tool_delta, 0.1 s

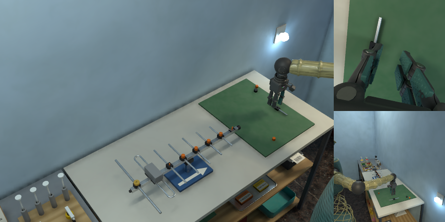R 568 1347 1579, 0 100 0, -80 0 -60, 35. Base. Camera 2231, 0 67 75, 100 0 0

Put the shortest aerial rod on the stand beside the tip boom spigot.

R498467509500500500500 B500500500
